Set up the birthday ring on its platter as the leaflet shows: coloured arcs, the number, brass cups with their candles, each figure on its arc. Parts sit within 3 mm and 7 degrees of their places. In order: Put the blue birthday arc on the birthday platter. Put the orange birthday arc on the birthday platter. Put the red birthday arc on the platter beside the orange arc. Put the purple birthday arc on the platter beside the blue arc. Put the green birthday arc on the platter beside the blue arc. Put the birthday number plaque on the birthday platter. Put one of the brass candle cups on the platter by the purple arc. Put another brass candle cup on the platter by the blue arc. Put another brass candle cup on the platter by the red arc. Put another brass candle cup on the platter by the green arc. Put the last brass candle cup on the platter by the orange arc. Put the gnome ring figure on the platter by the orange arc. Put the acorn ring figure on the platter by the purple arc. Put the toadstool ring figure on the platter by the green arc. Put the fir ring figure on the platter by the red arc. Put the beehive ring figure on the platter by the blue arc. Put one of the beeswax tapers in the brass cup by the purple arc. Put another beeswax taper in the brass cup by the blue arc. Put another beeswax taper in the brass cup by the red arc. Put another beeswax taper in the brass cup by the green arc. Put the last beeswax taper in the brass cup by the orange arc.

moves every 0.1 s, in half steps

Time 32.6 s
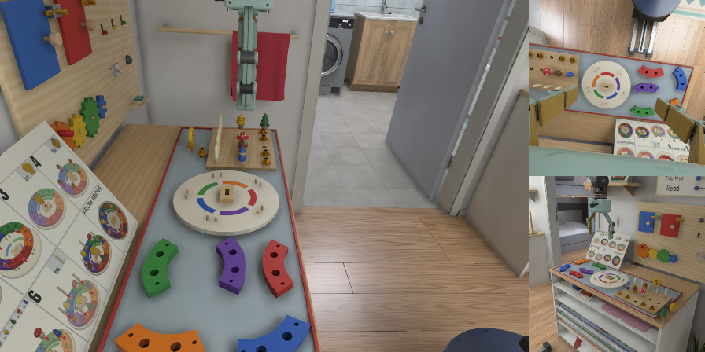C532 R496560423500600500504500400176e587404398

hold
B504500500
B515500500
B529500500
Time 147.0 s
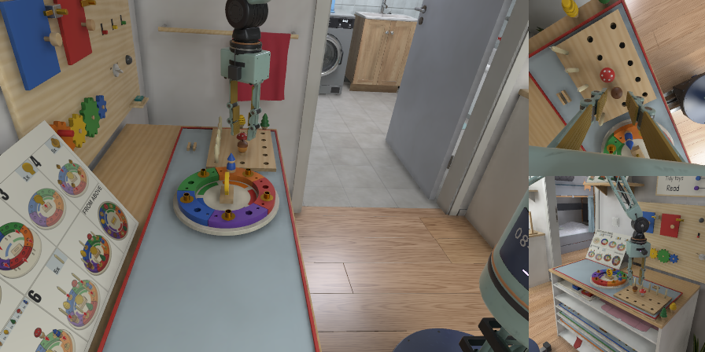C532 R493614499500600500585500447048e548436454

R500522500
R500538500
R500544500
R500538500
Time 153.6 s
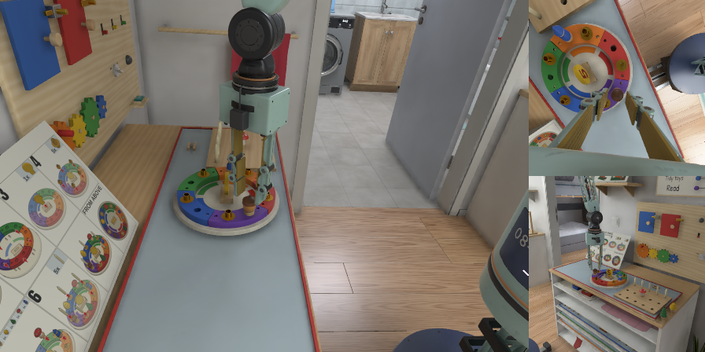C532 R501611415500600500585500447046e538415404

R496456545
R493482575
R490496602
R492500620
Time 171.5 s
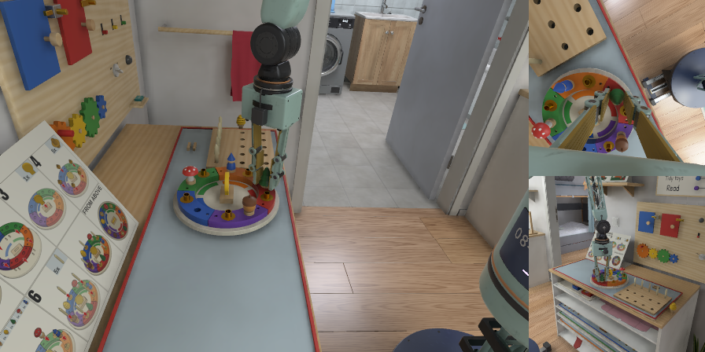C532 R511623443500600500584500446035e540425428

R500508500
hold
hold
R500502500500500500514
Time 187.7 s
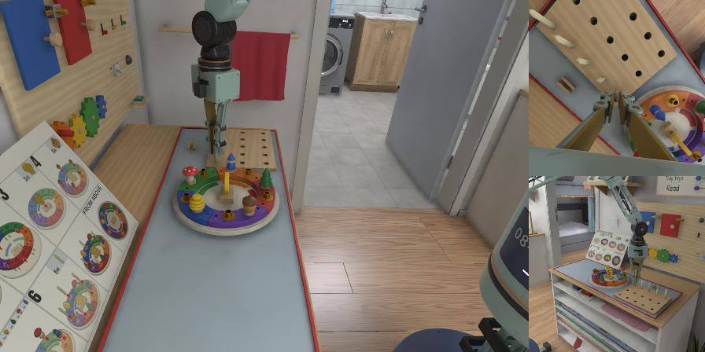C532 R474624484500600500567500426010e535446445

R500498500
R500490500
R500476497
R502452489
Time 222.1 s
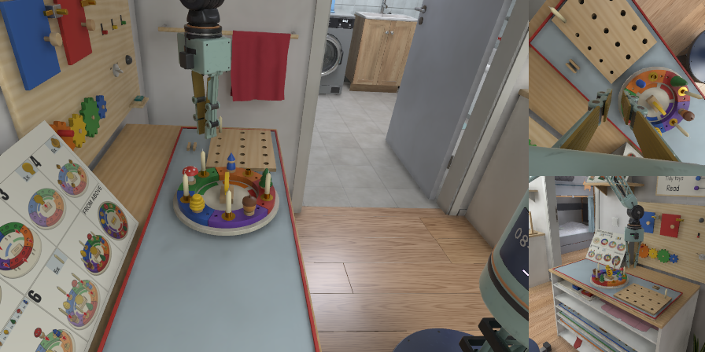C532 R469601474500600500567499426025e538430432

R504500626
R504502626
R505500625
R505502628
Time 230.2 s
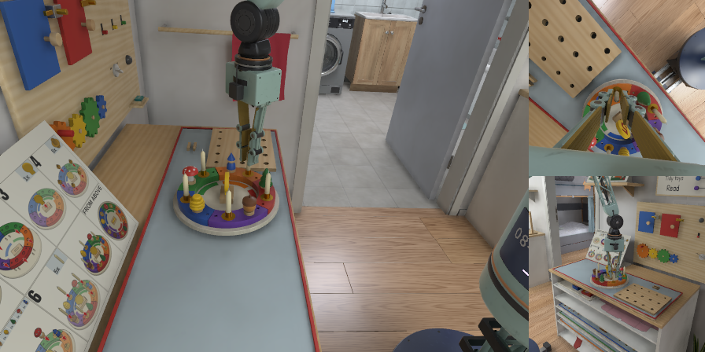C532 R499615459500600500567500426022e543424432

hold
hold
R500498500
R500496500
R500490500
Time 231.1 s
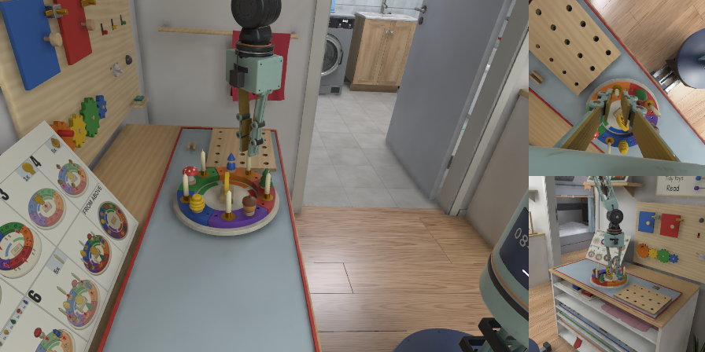C532 R499605459499600501567501426022e547418430

R522418493
R543420488
R567422480
R589438476
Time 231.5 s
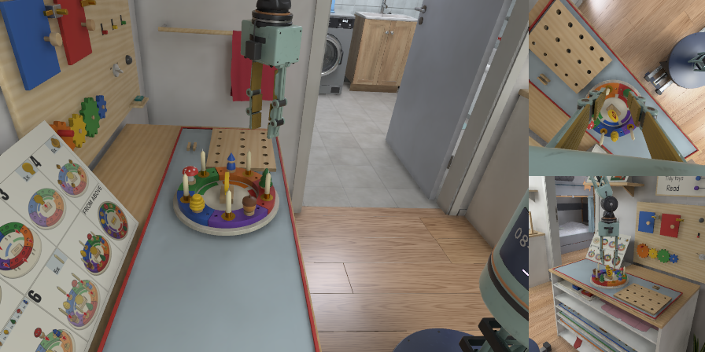C532 R510588456499600501567501426059e559403425

R601464472
R599490472
R584504475
R561510482
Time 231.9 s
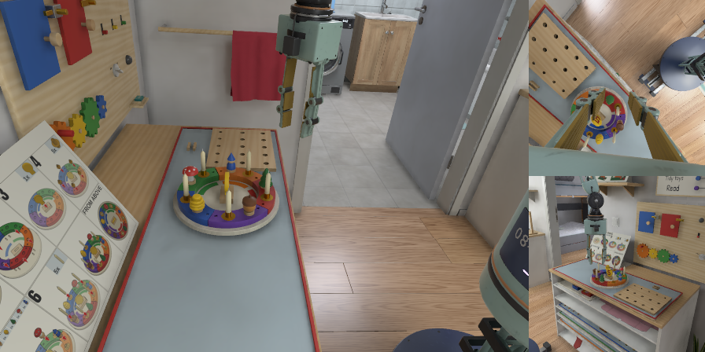C532 R529586450498600501567502426059e570394423

R537508490
R518504494
R506502498
hold
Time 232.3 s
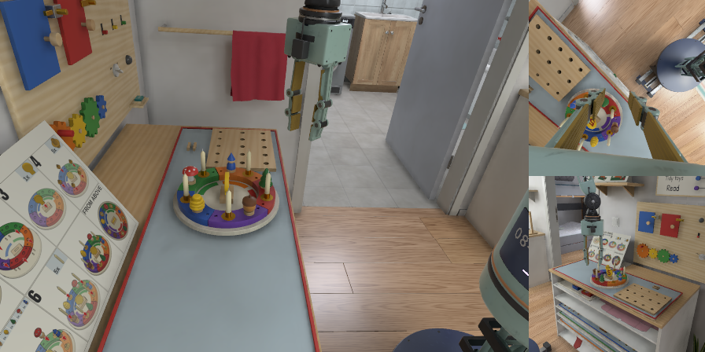C532 R533587449500600500567500426059e571393423

hold
hold
hold
hold
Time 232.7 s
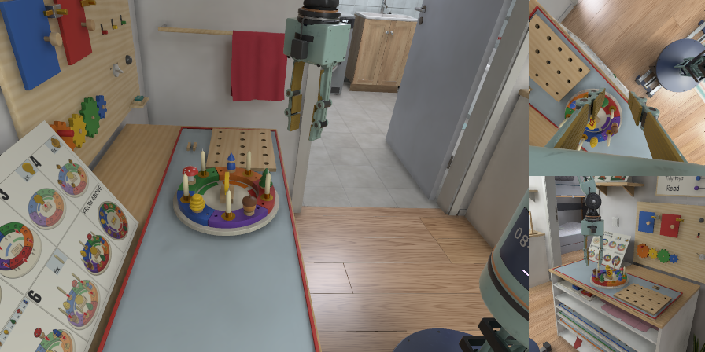C532 R533587449500600500567500426059e571394423

hold
hold
hold
hold
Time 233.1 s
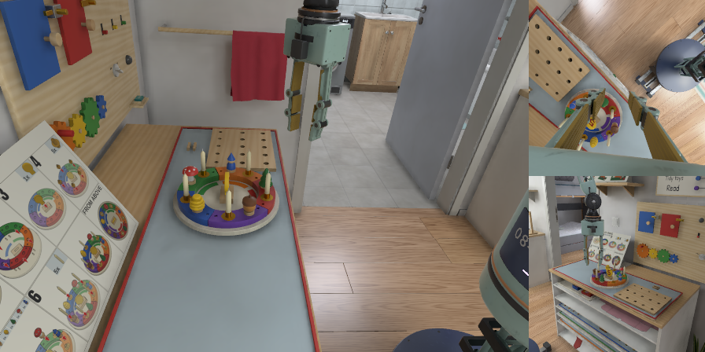C532 R533587449500600500567500426059e571394423

hold
hold
hold
hold
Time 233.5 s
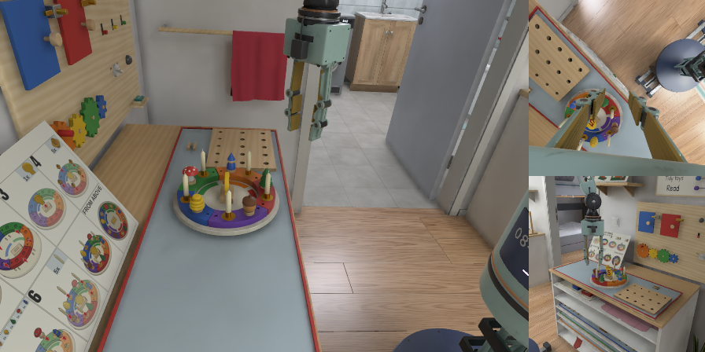C532 R533587449500600500567500426059e571394423

done
